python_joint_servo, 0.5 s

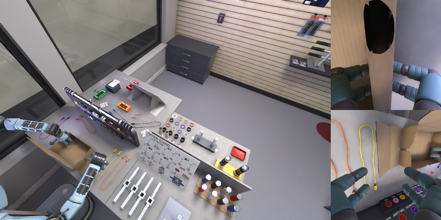R joints 61 61 -57 82 102 -87 -75, 508 -298 943, -2 47 -88, -3 88 47, 64, tips 19 -40 124, 19 40 123, -19 40 123, -19 -40 124. L joints 76 31 -102 84 79 -70 -32, 491 131 786, 0 -1 -100, -3 100 -1, 5, tips 19 9 107, 19 -12 106, -19 -12 106, -19 9 107. Torso joints 693. Base. Camera 481 -839 1930, 53 31 -79, 53 -85 3
right.servo_j([1.064, 1.057, -0.999, 1.430, 1.787, -1.526, -1.307])
right.gripper.move(0.064)
right.move_thumb(0.019, -0.040, 0.124)
right.move_index(0.019, 0.040, 0.123)
right.move_middle(-0.019, 0.040, 0.123)
right.move_ring(-0.019, -0.040, 0.124)
left.servo_j([1.320, 0.546, -1.772, 1.475, 1.382, -1.216, -0.555])
left.gripper.move(0.005)
left.move_thumb(0.019, 0.009, 0.107)
left.move_index(0.019, -0.012, 0.106)
left.move_middle(-0.019, -0.012, 0.106)
left.move_ring(-0.019, 0.009, 0.107)
torso.move(0.693)
base.move(0.000, 0.000, 0.000)

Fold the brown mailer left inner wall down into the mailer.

right.servo_j([0.929, 0.991, -1.044, 1.102, 1.849, -1.419, -1.657])
right.move_thumb(0.019, -0.040, 0.123)
right.move_middle(-0.019, 0.040, 0.124)
left.servo_j([1.308, 0.535, -1.777, 1.456, 1.381, -1.207, -0.563])
left.gripper.move(0.003)
left.move_thumb(0.019, 0.008, 0.106)
left.move_index(0.019, -0.011, 0.106)
left.move_middle(-0.019, -0.011, 0.106)
left.move_ring(-0.019, 0.006, 0.105)
